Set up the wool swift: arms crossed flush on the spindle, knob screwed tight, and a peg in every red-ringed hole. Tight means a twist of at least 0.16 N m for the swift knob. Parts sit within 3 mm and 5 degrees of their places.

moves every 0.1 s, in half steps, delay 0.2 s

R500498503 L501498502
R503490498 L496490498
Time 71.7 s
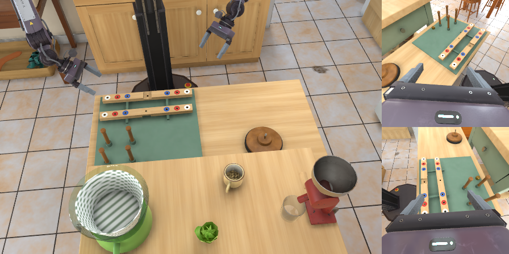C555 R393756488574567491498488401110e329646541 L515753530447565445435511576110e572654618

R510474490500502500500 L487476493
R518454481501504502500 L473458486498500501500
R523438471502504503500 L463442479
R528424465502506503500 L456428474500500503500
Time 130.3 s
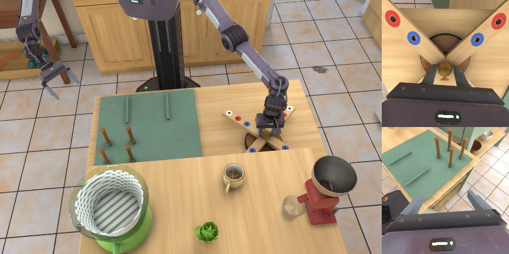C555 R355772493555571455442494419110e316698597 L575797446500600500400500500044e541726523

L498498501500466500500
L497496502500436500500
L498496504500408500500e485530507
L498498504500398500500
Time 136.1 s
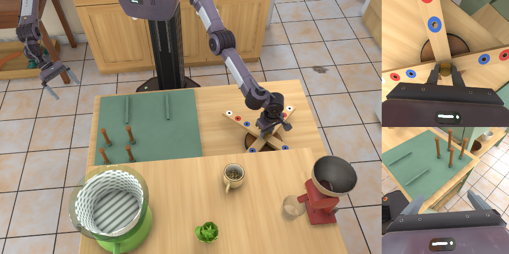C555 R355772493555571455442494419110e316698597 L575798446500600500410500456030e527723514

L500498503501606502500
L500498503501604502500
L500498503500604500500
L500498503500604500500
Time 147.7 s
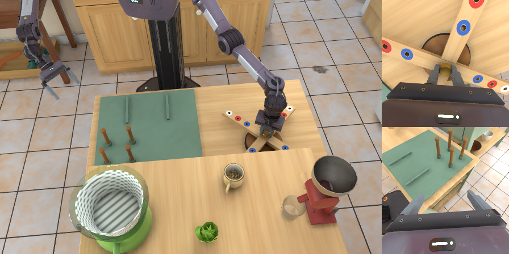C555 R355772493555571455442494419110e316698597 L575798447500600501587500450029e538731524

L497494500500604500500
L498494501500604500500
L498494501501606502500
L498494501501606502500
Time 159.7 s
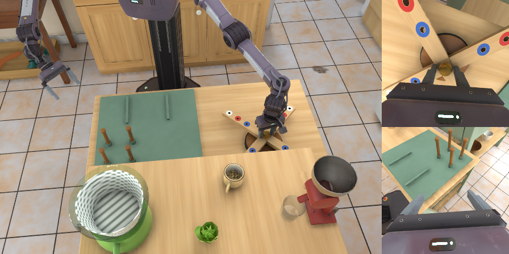C555 R355772493555571455442494419110e316698597 L575798446500600500407500464043e542720521

L498498504500400500500
L500496503499402498500
L498498504499402498500
L498498504500402500500
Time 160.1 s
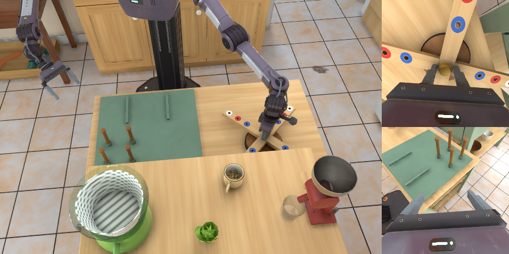C555 R355772493555571455442494419110e316698597 L575798446500600500457500410043e541725522

L497498502500402500500e480528503
L500496503500402500500
L498498504500402500500
L498498504502402499500
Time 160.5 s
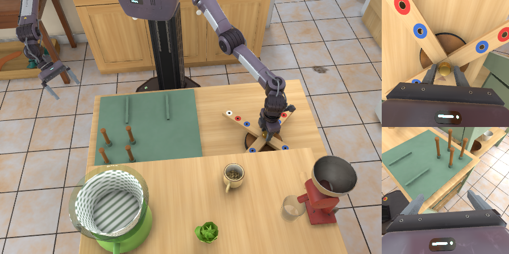C555 R355772493555571455442494419110e316698597 L575798446500600500531500405043e538731524

L498498504502402499500
L498498501499402498500
L498498501499402498500
L500498503500408500500
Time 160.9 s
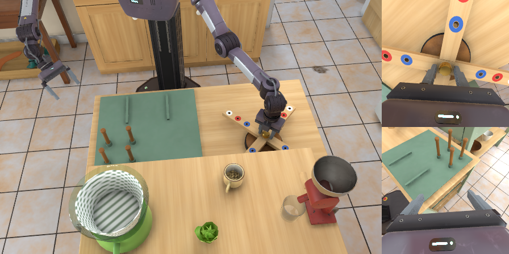C555 R355772493555571455442494419110e316698597 L575798447500600501588500453043e534737525

L500498503500430500500
L500500503500456500500
L500500503500478500500
hold
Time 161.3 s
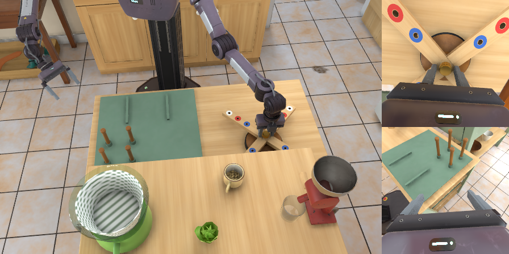C555 R355772493555571455442494419110e316698597 L575798446500600500599500512043e531739526

hold
L500498503500502500460
L500498503500500500460
L500498503500500500460
hold
L500498503499500498462
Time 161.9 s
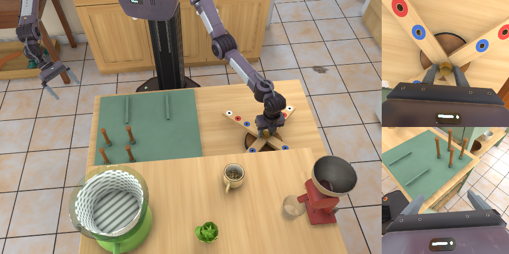C555 R355772493555571455442494419110e316698597 L575799446500600500598500518043e531739525

hold
L500498503500500500500
hold
hold
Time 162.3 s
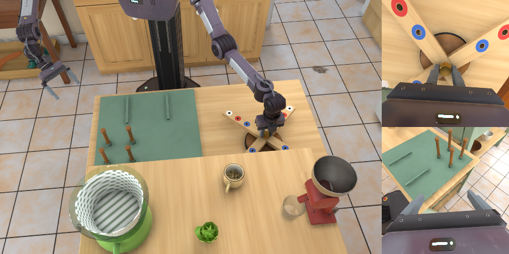C555 R355772493555571455442494419110e316698597 L575799446500600500598500518030e530739526

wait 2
L500498503500516500500
L500498503500536500500
L500498503500562500500
L500498503500586500500
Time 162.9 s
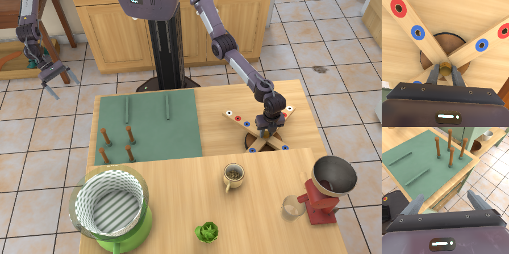C555 R355772493555571455442494419110e316698597 L575799446500600500599500513030e531739526

L500496503500598500500
L500496503500600500500
L500496503500598500500
L500496503500598500500
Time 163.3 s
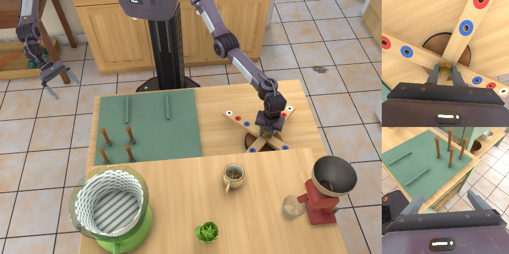C555 R355772493555571455442494419110e316698597 L575799446500600500589500455030e533737526

L500496503500600500500e517472492
L500496503500600500500
L501496502500598500500
L501496502500594500500
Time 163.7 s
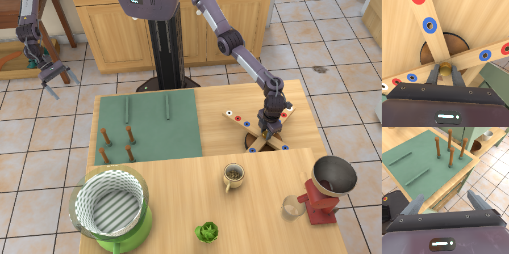C555 R355772493555571455442494419110e316698597 L575799447500600500534500406030e537732525

L501496502500578500500
L501496502500562500500
L500496500500554500500
L498496501500552500500
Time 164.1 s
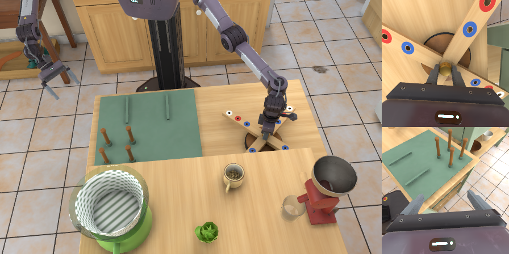C555 R355772493555571455442494419110e316698597 L575799447500600500466500406030e541726523

L497496502500552500500
L497496502500552500500
L498496504500554500500
L498496504500554500500
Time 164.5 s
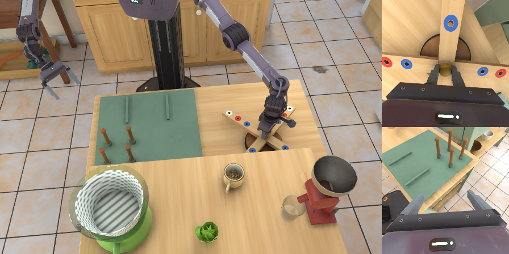C555 R355772493555571455442494419110e316698597 L575799446500600500432500427030e542723522

L498496504500550500500
L498496504500542500513
L498496504500526500500
hold
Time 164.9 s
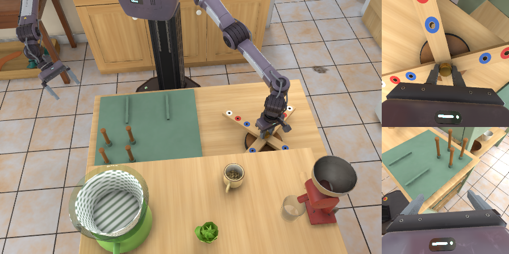C555 R355772493555571455442494419110e316698597 L575799446500600500410500455031e542720521

L498496504500504500500
L498498504
hold
hold
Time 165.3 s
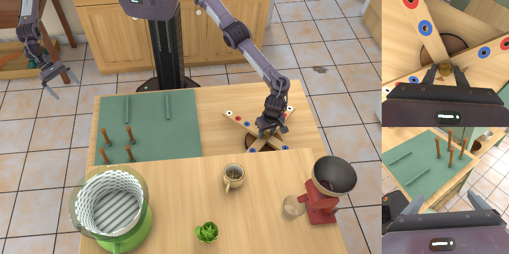C555 R355772493555571455442494419110e316698597 L575798446500600500406500466044e542720521

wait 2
L497496505
hold
L498498507
hold
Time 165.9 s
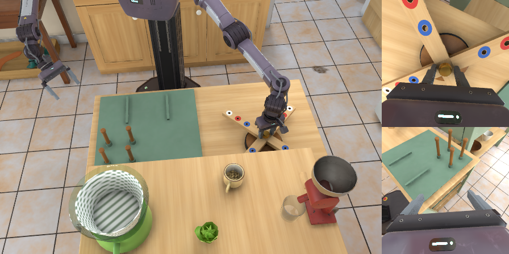C555 R355772493555571455442494419110e316698597 L575798446500600500406500466044e542720521

hold
hold
L500496503500484500500e496510501
L500496503500466500500
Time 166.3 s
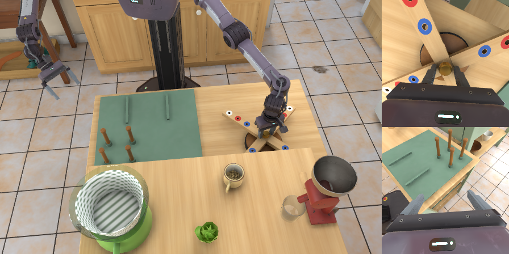C555 R355772493555571455442494419110e316698597 L575799447500600500406500466044e542720521

L497498502500440500500
L498498504499416498500
L498498504499408498500
L498498504500406500500
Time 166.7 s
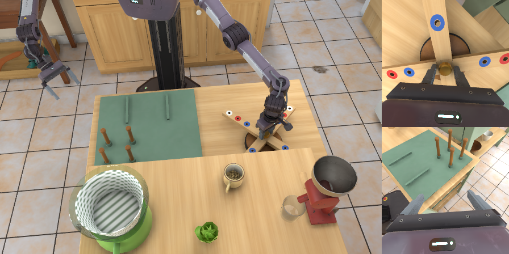C555 R355772493555571455442494419110e316698597 L575798447500600500423500436044e542722522

L497498502500406500500
L498498504500410500500
L498496504500430500500
L498498504500454500500
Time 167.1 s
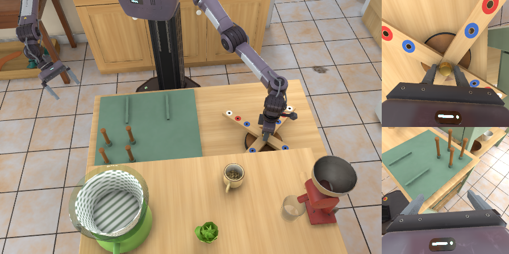C555 R355772493555571455442494419110e316698597 L575799447500600500484500401044e540727523

L500498503500478500500
hold
hold
L498478504
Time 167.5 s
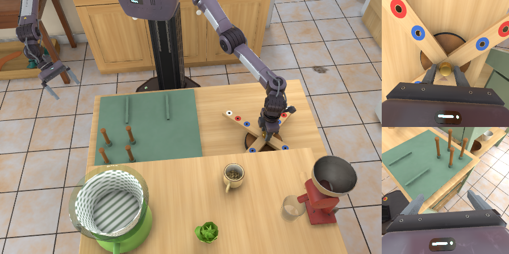C555 R355772493555571455442494419110e316698597 L575799447500600500514500401044e539730524

L494458502499502498504
L481448495493510495500
L466448489491518492500
L455466485487524490500
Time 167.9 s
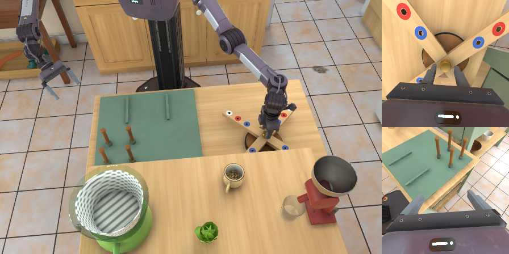C555 R355772493555571455442494419110e316698597 L574793446501600499513499401044e539730524

L448488483486528488500
L445498482484530487500
L445500482484532487500
L442502482486532488500
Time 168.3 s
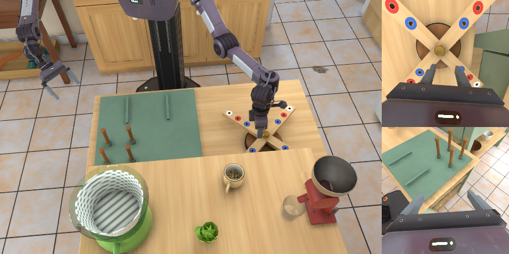C555 R355772493555571455442494419110e316698597 L564787442508599488493489401048e533738526

L442502485486530488500
L439502487486530488500e492532529
L437502489484530487500
L436500490484530487500
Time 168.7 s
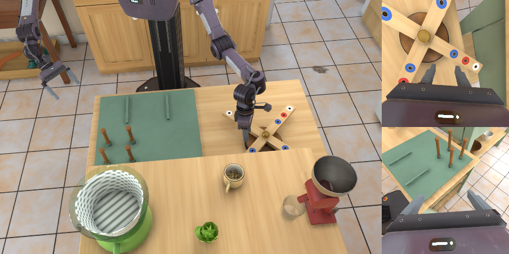C555 R355772493555571455442494419110e316698597 L551788438514596474468480407048e530745531

L434500494486530488500
L432502495487532490500
L431502496486532488500
L428500499486532488500
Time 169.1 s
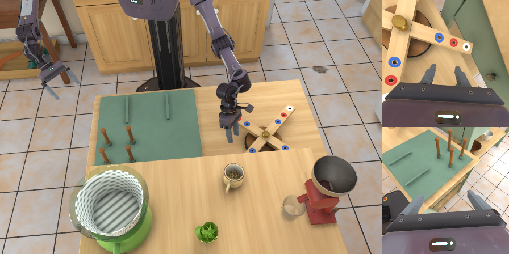C555 R355772493555571455442494419110e316698597 L536788436515591461446474420048e530751539

L426500503487532487500
L424500504487532487500
L423502506487532490500e517496515
L419500508487532490500
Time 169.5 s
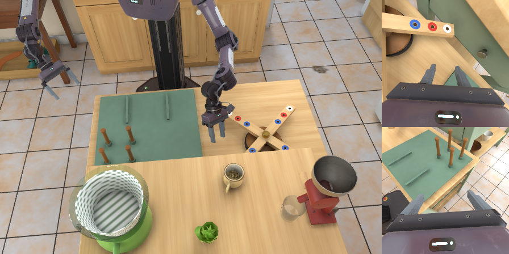C555 R355772493555571455442494419110e316698597 L520789436513585448425474439048e536752545

L419500511488532489500
L416502513488532489500
L413502516487532490500
L413500519487532490500
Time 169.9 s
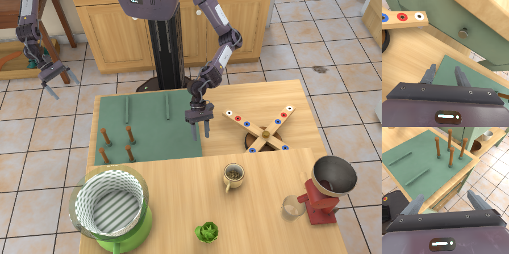C555 R355772493555571455442494419110e316698597 L501789437506578438411477462048e540750547

L409500521487532490500e503492490
L406500524488532492500
L404502528490534490500
L403500529488534492500
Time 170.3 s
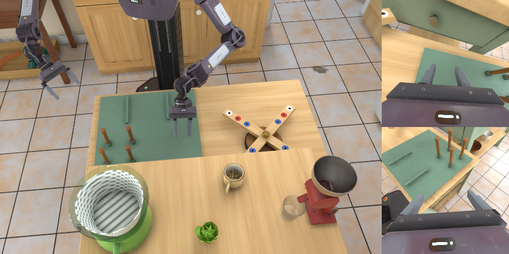C555 R355772493555571455442494419110e316698597 L481790441496572431403482487048e543747546

L400502531488534492500
L398502536488534492500
L399500537488532492500
L403500536489530493500e467510478
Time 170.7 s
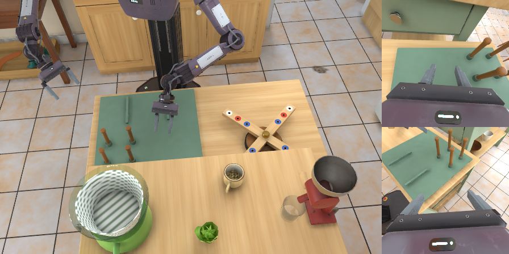C555 R355772493555571455442494419110e316698597 L459791448483567428402489514048e541746542

L408502535491530495500e464512480
L423502531492526493500e468506482
L440500525493520495500
L458500518496514498500
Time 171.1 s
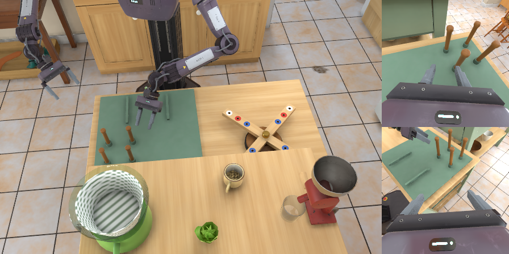C555 R354772493555571455442494419110e316698597 L437791456470563428407497537048e535747537

L473500511497508500500
L489498506499504498500
L500498503
hold
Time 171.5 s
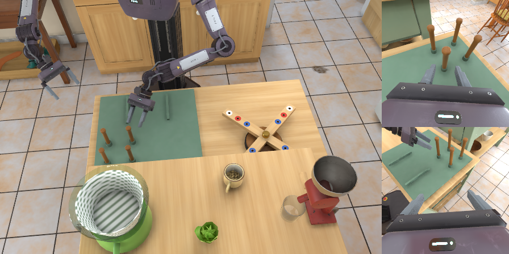C555 R354772493555571455442494419110e316698597 L428792459465561429411500545048e531747534

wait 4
L506500501
L507502499
L504500499
hold
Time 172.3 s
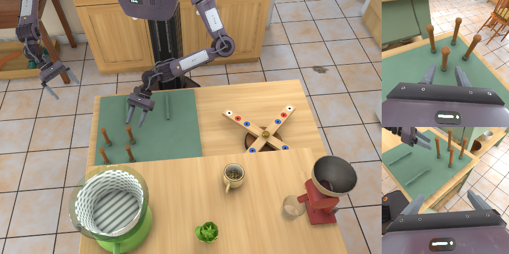C555 R354772493555571455442494419110e316698597 L429792459465562429411501545048e531747534

hold
L500500500498500501492
L494506487
L488512472
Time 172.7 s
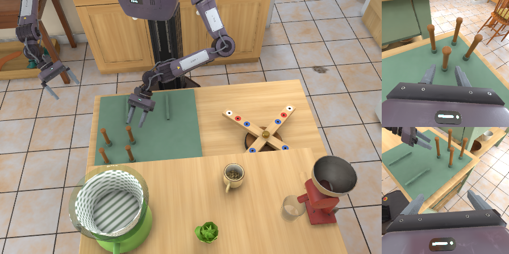C555 R354772493555571455442494419110e316698597 L429792458465561429411501545048e531747534

L483516463
L482518461
L485516468
L491508479
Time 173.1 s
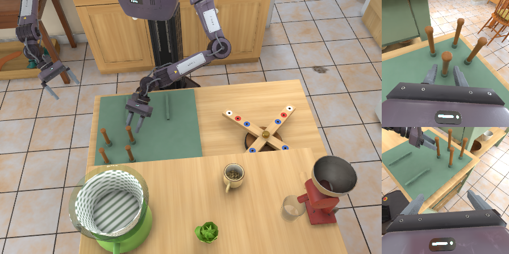C555 R354772493555571455442494419110e316698597 L426795451465561429411501545040e526748532

L498504491
hold
hold
L501498502501500502460
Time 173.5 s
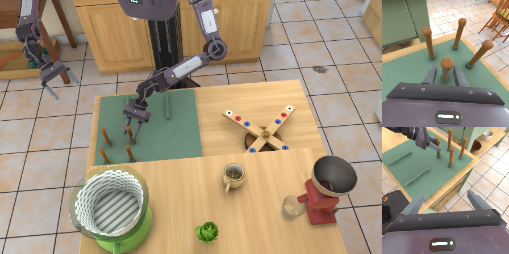C555 R354772493555571455442494419110e316698597 L424797447464561429411501545040e521748530

hold
hold
hold
hold
hold
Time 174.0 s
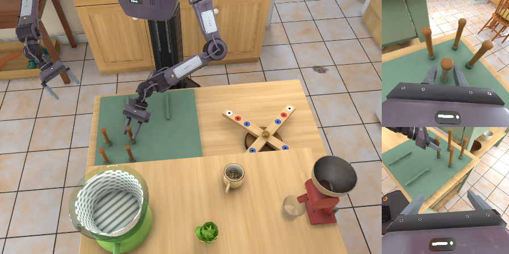C555 R354772493555571455442494419110e316698597 L423797447464561430411500545040e521748530

hold
hold
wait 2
L503480500
L503460500
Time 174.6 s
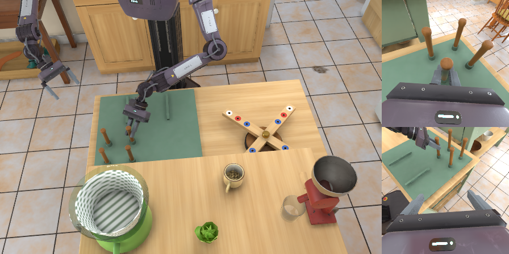C555 R354772493555571455442494419110e316698597 L423797447464561430411500545016e521748530

L503442500
L508434501
L538438493500494500500e519496505
L574454487500486500500e535496515
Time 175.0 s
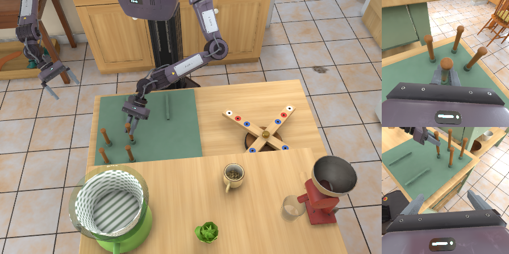C555 R354772493555571455442494419110e316698597 L424790447464561430411500545016e523747530

L597474484500482500500e549492520
L607490481500480500500e550488521
L611498478500478500500e550488524
L611498478500478500500
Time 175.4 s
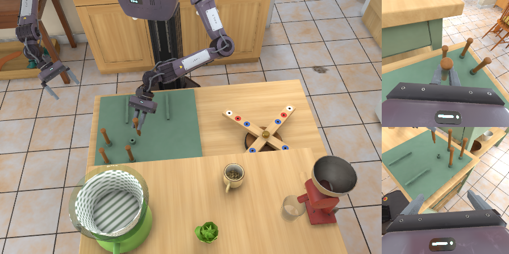C555 R354772493555571455442494419110e316698597 L437780445470561427407500537016e531745532

L612498480500478500500
L612498480500478500500
L612498480500478500500
L610498481500480500500
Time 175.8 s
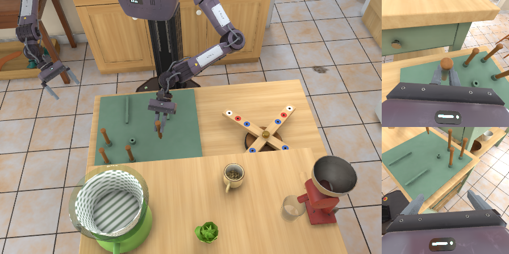C555 R354772493555571455442494419110e316698597 L462780440483561423402500522016e542742538

L612498483500480500500
L612498483500478500500e529482520
L610498481500478500500e524484517
L610500481499478498500e521482514
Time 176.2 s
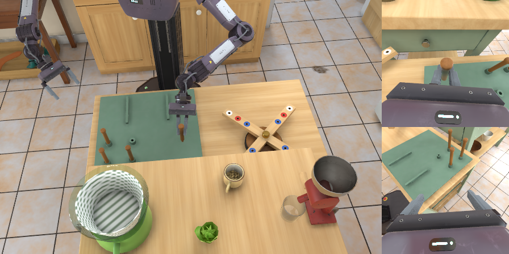C555 R355772493555571455442494419110e316698597 L487779435495561421400500506016e552736543

L612498483499478498500e520480512
L612498483500478500500e517482509
L610498484500480500500e513484507
L610496484500480500500
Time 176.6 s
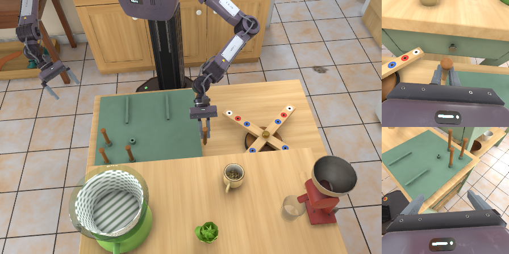C555 R355772493555571455442494419110e316698597 L511779431509561421401500489016e558732547

L610496484500478500500
L610496484500478500500
L609496482500478500500
L610496484500478500500
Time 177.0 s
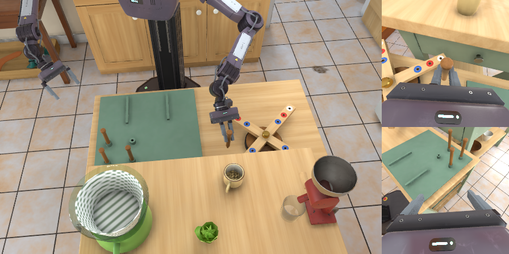C555 R355772493555571455442494419110e316698597 L536779426521561424404500473016e561727549

L608498485502480499500
L608496485500480500500
L601496486499480498500
L592496488499482498500
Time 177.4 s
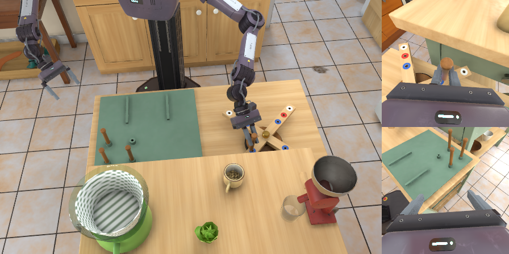C555 R355772493555571455442494419110e316698597 L560779422533562429409500458016e561726547

L575496491500484500500
L557496495500488500500
L543498496500492500500
L533498497500494500500
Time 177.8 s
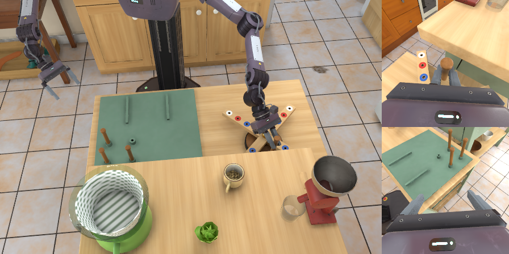C555 R355772493555571455442494419110e316698597 L581779419543562434416500446016e559726543

L520496499499496498500
hold
hold
hold
